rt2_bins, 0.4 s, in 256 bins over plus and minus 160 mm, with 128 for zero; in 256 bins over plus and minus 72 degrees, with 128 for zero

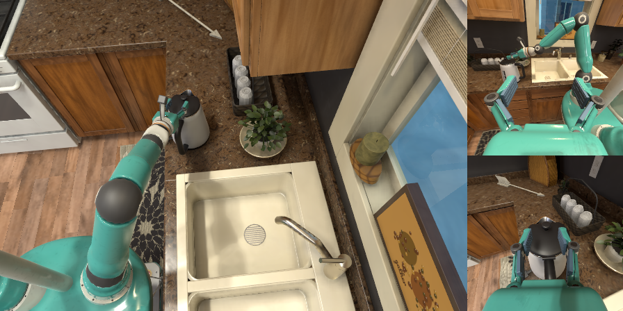R 569 -412 1163, 91 -29 -31, -31 -95 0, 48. L 390 92 1319, -16 -99 -7, -99 16 1, 96. Camera -155 -554 2009, 51 -3 -86, -10 -99 -2

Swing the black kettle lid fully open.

0 144 123 120 127 123 128 140 128 128 128 128 128 128 0
